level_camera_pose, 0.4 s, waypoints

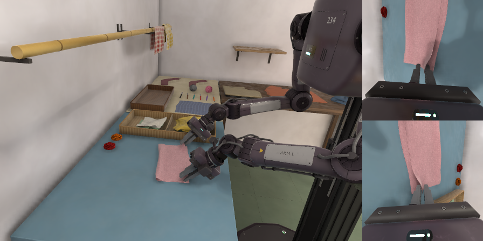R 41 523 934, -69 71 -15, -72 -69 -1, 7. L 43 524 689, -69 71 13, 72 70 1, 12. Base. Camera 547, 2 40 91, 100 -6 0
R510631483431571485428431499007 L511631422431571513572570501012 B500500500

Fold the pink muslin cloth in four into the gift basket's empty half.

R510630483432572485428431499023 L510630422431571513572569501023
